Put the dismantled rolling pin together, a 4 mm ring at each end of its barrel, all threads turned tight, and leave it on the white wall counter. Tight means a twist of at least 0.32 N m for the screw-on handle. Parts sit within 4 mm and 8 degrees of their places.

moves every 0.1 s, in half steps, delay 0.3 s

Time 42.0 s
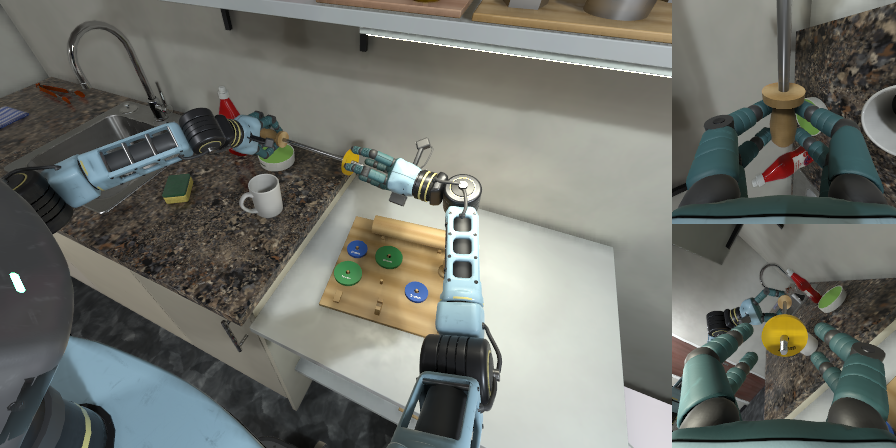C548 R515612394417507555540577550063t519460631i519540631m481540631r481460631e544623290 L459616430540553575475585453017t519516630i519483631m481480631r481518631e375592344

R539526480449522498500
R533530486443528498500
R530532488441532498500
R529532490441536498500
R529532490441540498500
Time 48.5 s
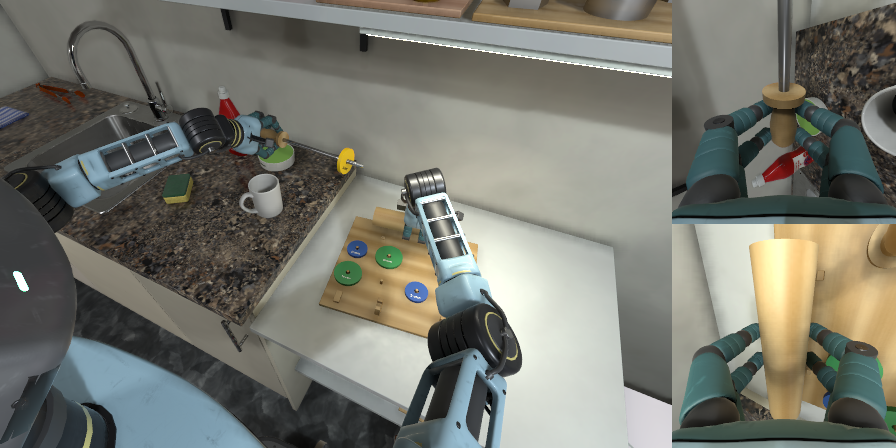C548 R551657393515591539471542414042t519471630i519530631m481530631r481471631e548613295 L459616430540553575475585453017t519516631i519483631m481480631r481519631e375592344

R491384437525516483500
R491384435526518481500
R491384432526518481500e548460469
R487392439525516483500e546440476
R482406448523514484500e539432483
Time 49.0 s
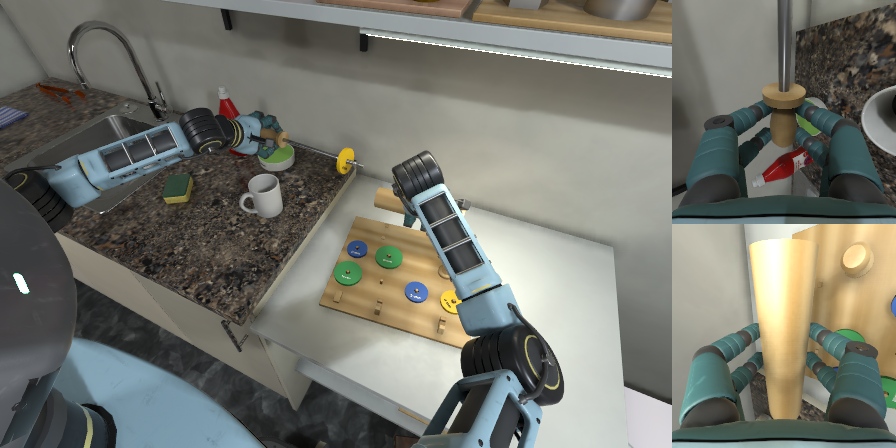C548 R550633383529581551468558425042t519471630i519530631m481530631r481471631e557612287 L459616430540553575475585453017t519516631i519483631m481480631r481519631e375593344

R476426465519512488500e523438495
R470444482514510492500e507446510
R466464499509506495500e493452522
R464480508e485464528
R470492512e485480522
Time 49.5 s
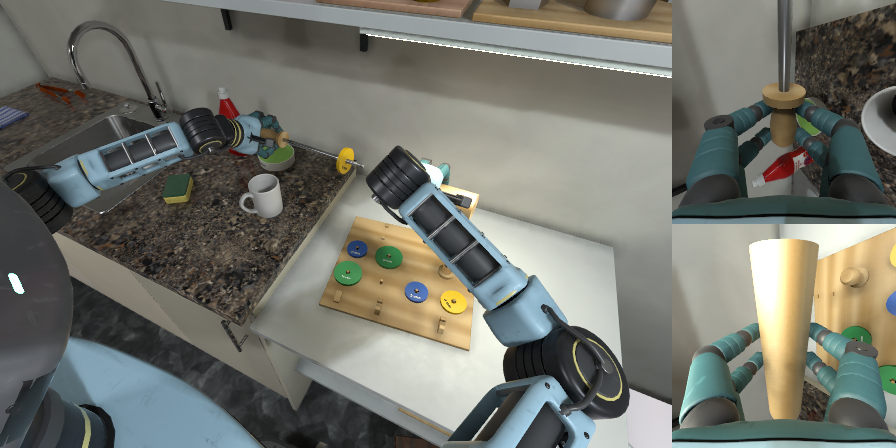C548 R547612373544566560468574441042t519471630i519530631m481530631r481471631e566602282 L459616430540553575475585453017t519516631i519483631m481480631r481519631e375592344

R477496510e487486518
R487498504e493492510
R493498501e495490507
Re499498501
hold
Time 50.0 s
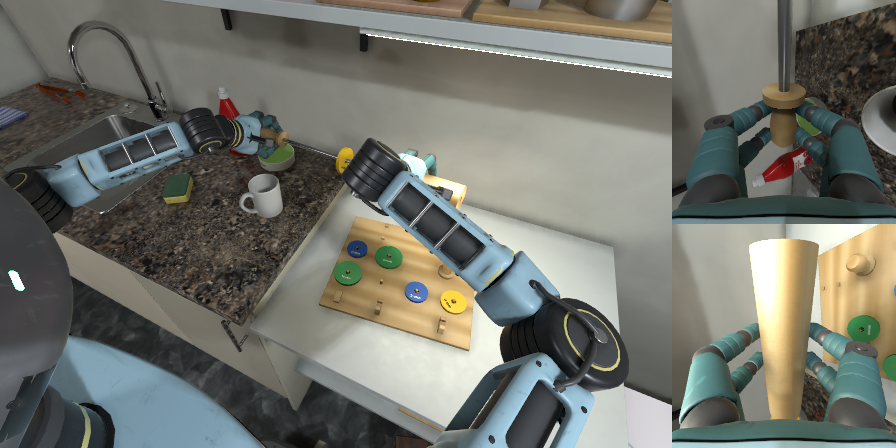C548 R541609375547564561469576444042t519471630i519530631m481530631r481471631e564595286 L459616430540553575475585453017t519516631i519483631m481480631r481519631e375592344

hold
hold
hold
R497498500
R494500503
R491500505501500501500
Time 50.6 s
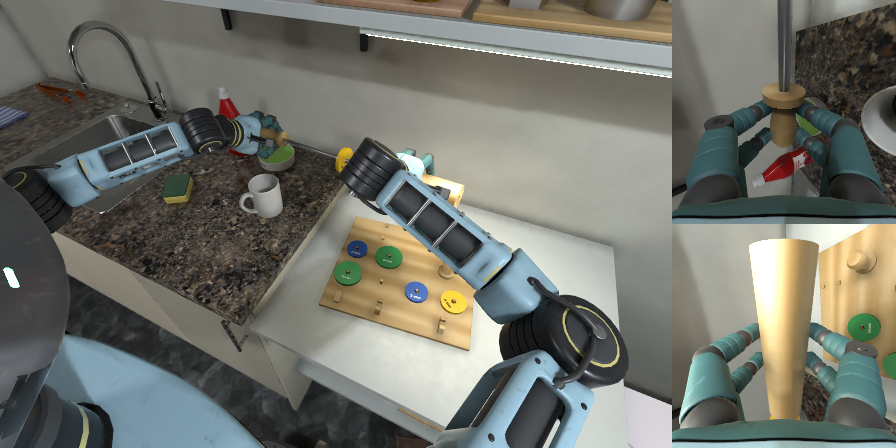C548 R540609375547564561469576444042t519471630i519530631m481530631r481471631e564594287 L459616430540553575475585453017t519516631i519483631m481480631r481519631e375592344

R491500505
R488500505
R488498505
R488498505
R490498504
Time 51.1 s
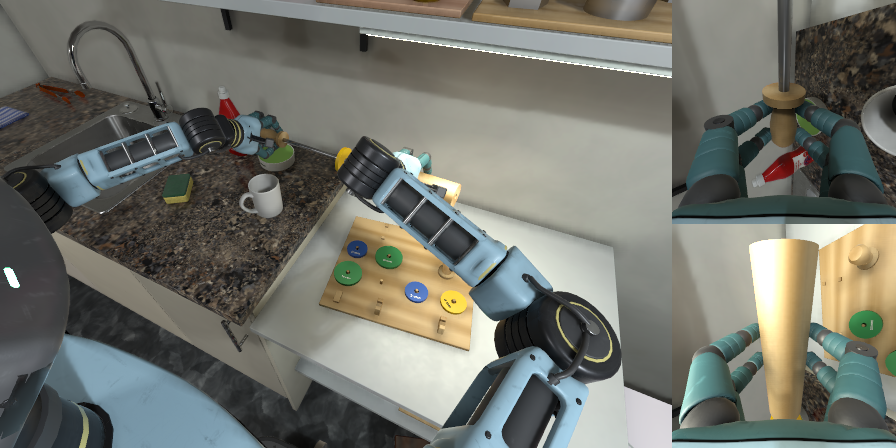C548 R539610377546564561468576444042t519471630i519530631m481530631r481471631e563594288 L459616430540553575475585453017t519516631i519483631m481480631r481519631e375592344

R489498502e493490510
R487498504e494488508
R487498504e494484508
R488498505e493484510
R490498504
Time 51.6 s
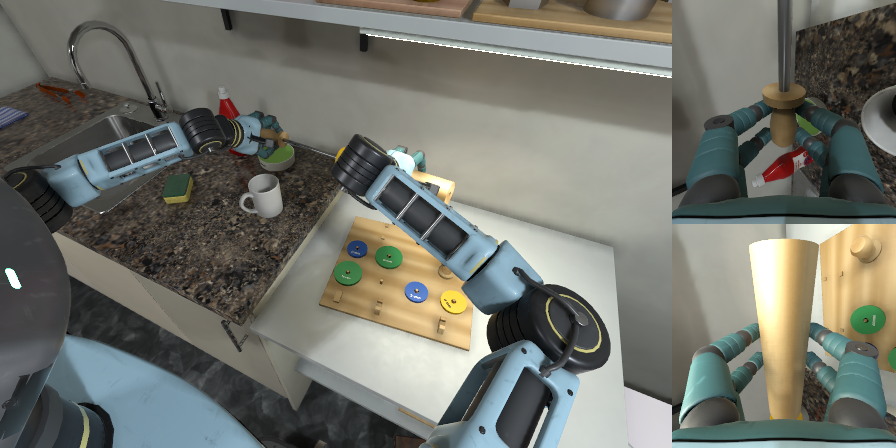C548 R536610379546564561468576444042t519471630i519530631m481530631r481471631e561593290 L459616430540553575475585453017t519516631i519483631m481480631r481519631e375592344

R490498504
R489498502
R490498501
R496498498
hold
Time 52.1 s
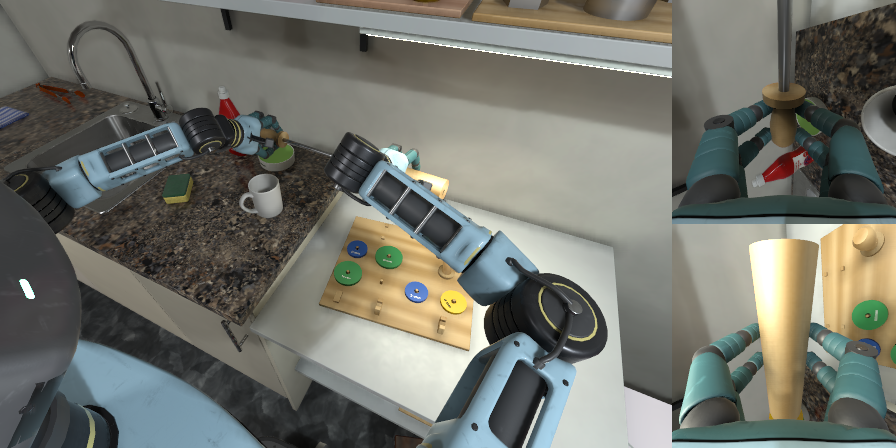C548 R534610380546564561468576444042t519471630i519530631m481530631r481471631e560591292 L459616430540553575475585453017t519516631i519483631m481480631r481519631e375593344

hold
R497498497 L505496493
R493498501 L509496489
R484498506 L518496484
R477498513 L526494478
R470500517 L537494472
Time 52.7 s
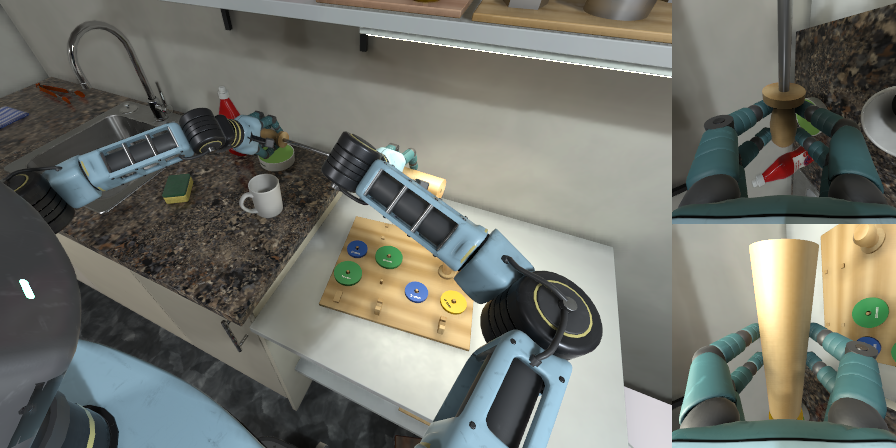C548 R533610381546564561468576444042t519471630i519530631m481530631r481471631e559591292 L459616430540553575475585453017t519516631i519483631m481480631r481519631e375593344

R465500521 L541494468
R462500521 L544494465
R460500521 L548492464
R460500521 L548492464
R461500522e461486525 L548494464
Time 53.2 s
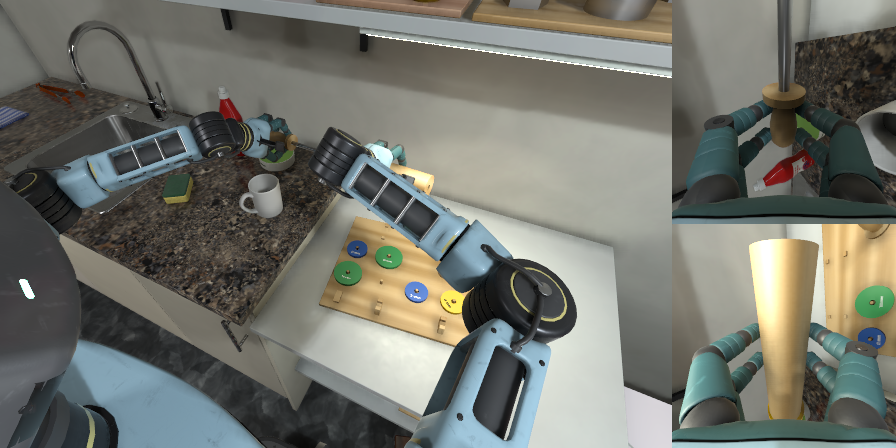C548 R527610385546564561468576444042t519471630i519530631m481530631r481471631e554590296 L466616425540553575475585453017t519516631i519483631m481480631r481519631e377593345

R462500521e462480521 L544494465
R465500518e464482520 L539494469
R471500516e467492517 L532494473
R477500510e475498512 L526496478
R486498505e483498508 L518496484
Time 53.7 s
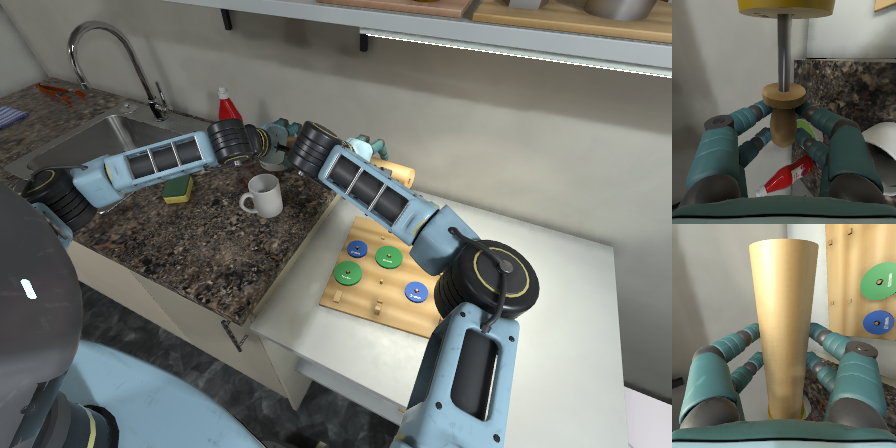C548 R518611391547564561468576444042t519471630i519530631m481530631r481471631e546588302 L476615419540553575475585453017t519516631i519483631m481480631r481519631e383593347

R491498502 L512496489
hold
L505498493
R499496496
hold
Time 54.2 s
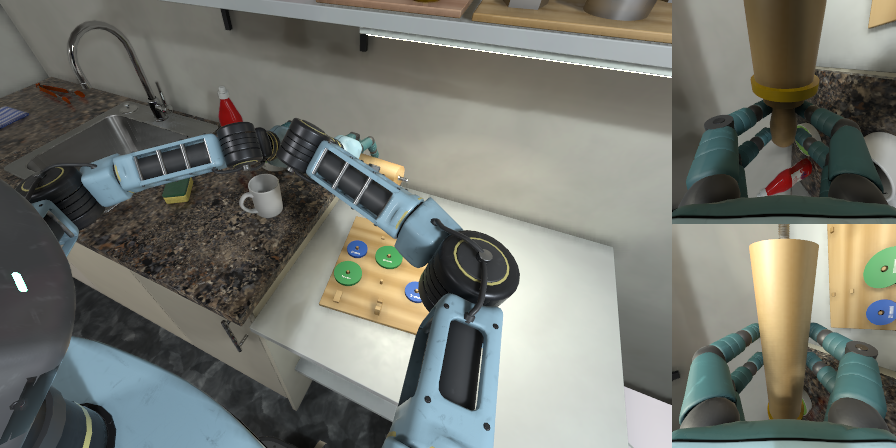C548 R514612393546564561468576444042t519471630i519530631m481530631r481471631e541587304 L481614415540553575475585453017t519516631i519483631m481480631r481519631e387593348

hold
R500498497
R500498497t500520495i499466487m499467487r499532488
Rt500515497i499474492m499474492r499524492
R502498496t500505499i500491498m500491498r500509498
Rt500499500i500501500m500501500r500499500 L500496494
R502496493t500497500i500503500m500503500r500497500
R500494492t500495500i500505500m500504500r500495500
R496486484t500484500i500514500m500514500r500483500
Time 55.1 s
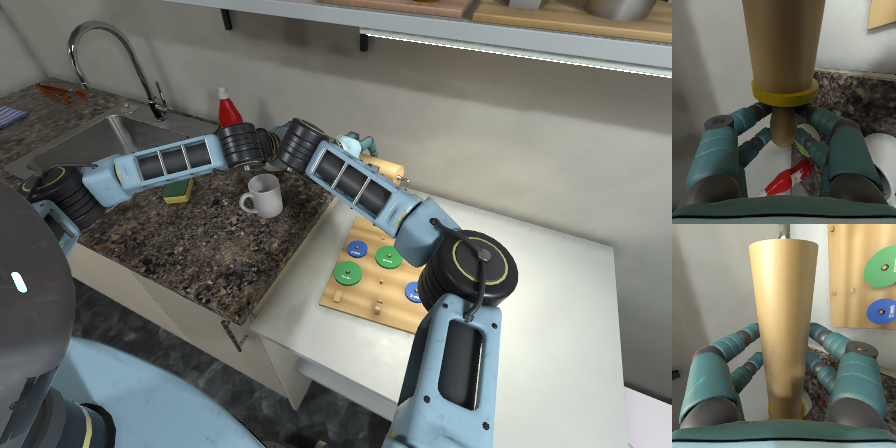C548 R514612394546564561468576444044t519471630i519531631m481531631r481471631e540587304 L481614415540553575475585453017t519516631i519483631m481480631r481519631e387593348

R494480476t500486501i500516500m500516500r500486500
R496472460499500499500t500490500i500511500m500513500
R502466449496496498500t500497500i500503500m500504500
R518466437489492497500m500499500
R540470431482488498500i500498500m500497500 L502498493
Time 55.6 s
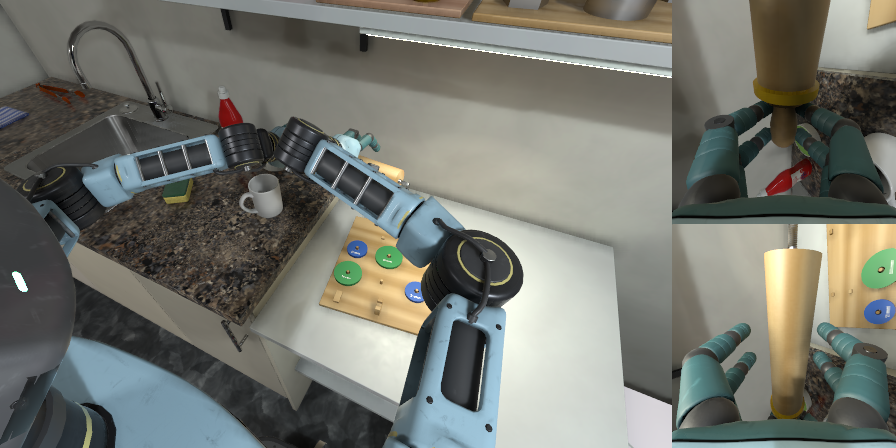C548 R514609391546564561468577444072t519456631i519545631m481545631r481457631e541586304 L481614415539553575475585453017t518517631i519484630m481480631r481519631e387593348

R567478425475484496500 L503504486495502494500
R585486424469478496500 L504512478492502491500
R599496425465474494500 L504524463486504488500
R602508428459470494500 L506534451482506484500
R598526432458466495500 L507546437477506481500
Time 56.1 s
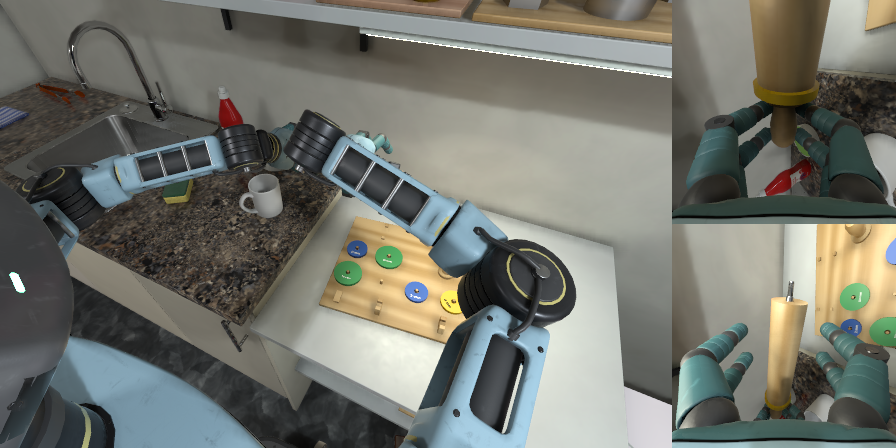C548 R521603378543570558475570434074t519455631i519546631m481546631r481455631e551583298 L481615414540554574475584452017t518517631i519484630m481480631r481519631e387593348

R590546439455460498500 L507554428474508478500
R580566445453456500500 L509560424470508476500
R573582452452452501500 L510560423468508477500
R565594456453448502500 L510562423468508477500
R561600460455446504500 L510560423467508479500
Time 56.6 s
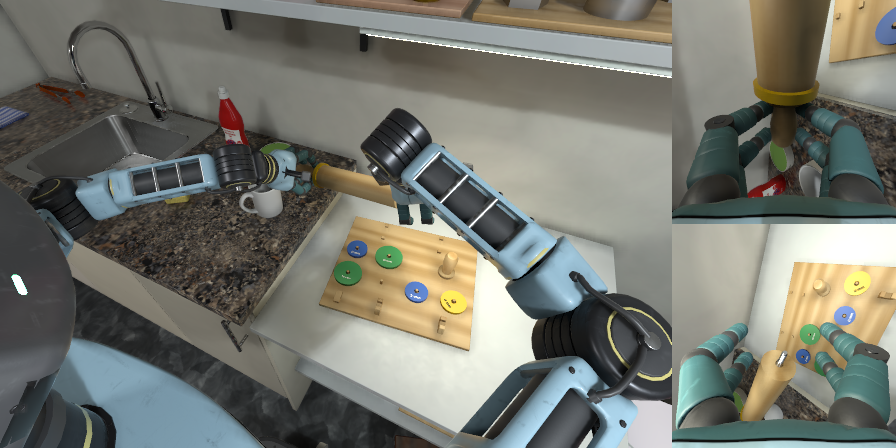C548 R541609363532584544497547412074t519455631i519545631m481545631r481455631e568584282 L483625402550558564483579441017t518517631i519484630m481480631r481519631e382597346

R561602460457444507500 L509556430470506479500
R561602460459444511500 L505548438472506482500
R558602463461444514500 L503538451479504486500
R554602464467446514500 L503526465483504491500
R545598469474454513500 L501514477
